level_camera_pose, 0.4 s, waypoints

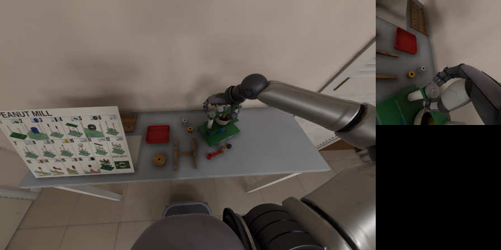R 102 396 347, 0 100 0, -74 0 67, 38, tips 13 13 105, 20 64 105, 5 64 105, -9 34 54. Base. Head -4 54. Camera 574, 0 81 59, 100 0 0
R525599337500600500426500567038t500500500i500500500m500500500r500500500 B500500500 E500500

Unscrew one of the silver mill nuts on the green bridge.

R524599343500600500426500567027r500500501
